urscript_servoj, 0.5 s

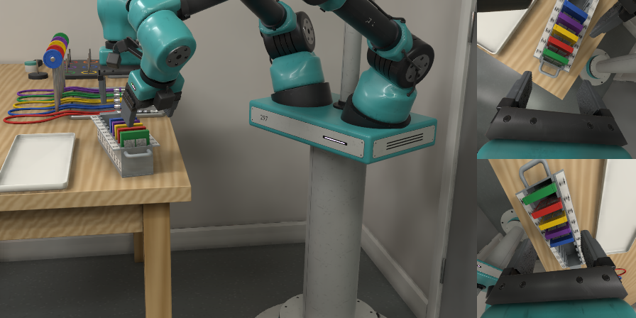R joints -27 61 60 -19 70 -25, 743 53 974, 0 0 -100, 87 -49 -1, 77. L joints -2 55 54 16 77 -93, 767 182 970, -11 -57 -81, -99 6 9, 78. Camera 1469 1327 1315, -60 -73 -32, -78 63 1
servoj([-0.4765, 1.0674, 1.0428, -0.3248, 1.2157, -0.4395]) # right
rq_move(46) # right
servoj([-0.0415, 0.9628, 0.9367, 0.2722, 1.3523, -1.6181]) # left
rq_move(43) # left

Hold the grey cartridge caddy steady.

servoj([-0.5126, 1.1741, 0.8847, -0.3180, 1.2764, -0.6002]) # right
servoj([-0.0203, 1.1010, 0.7248, 0.3187, 1.5385, -1.8869]) # left
